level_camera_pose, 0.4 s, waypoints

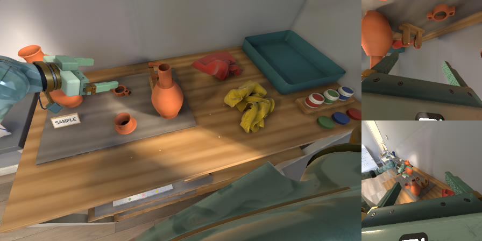R 284 -21 305, -87 26 41, 39 -13 91, 110. L -243 312 377, 51 50 70, -73 -17 66, 110. Base. Camera 489, 0 84 55, 100 0 0
R571495326413526541539487591110 L439578344551550570427483566110 B500500500

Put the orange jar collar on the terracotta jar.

L439584347545554571458442570110
